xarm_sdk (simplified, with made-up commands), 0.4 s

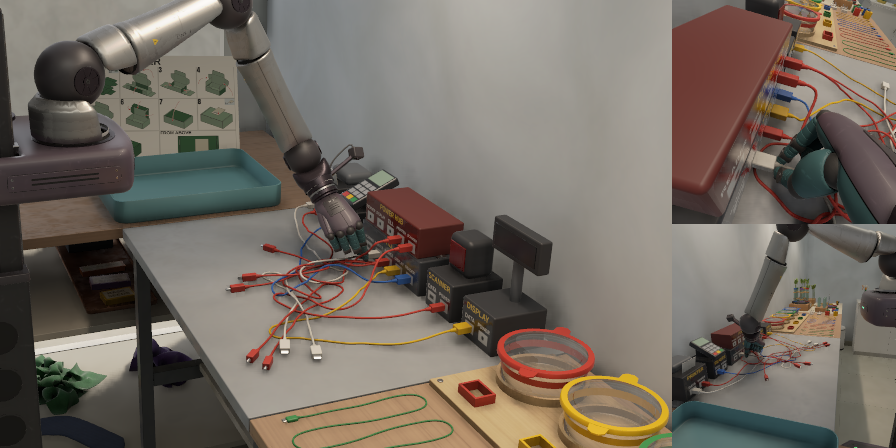R 621 -18 29, 41 -5 -91, -11 -99 1, 0, tips 12 41 124, 16 55 127, 6 44 63, -10 41 57, -22 42 51. Base. Camera -230 -1652 799, 41 84 -36, 91 -42 4
arm.set_servo_cartesian([620.6, -18.2, 29.0, 179.5, -24.2, -6.3])
arm.set_gripper_position(0)
arm.move_thumb(12.4, 40.8, 123.5)
arm.move_index(16.0, 54.9, 126.5)
arm.move_middle(6.5, 44.5, 62.9)
arm.move_ring(-10.1, 41.4, 56.5)
arm.move_little(-21.8, 41.5, 51.3)
base.move(0.0, 0.0, 0.0)

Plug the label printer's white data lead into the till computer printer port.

arm.set_servo_cartesian([629.6, -14.3, 30.9, 179.9, -24.0, -8.7])
arm.move_thumb(18.3, 67.0, 111.3)
arm.move_index(22.4, 22.3, 110.0)
arm.move_middle(6.6, 43.9, 63.3)
arm.move_ring(-10.5, 42.8, 55.7)
arm.move_little(-21.4, 41.5, 51.3)
base.move(0.2, 0.0, 0.0)
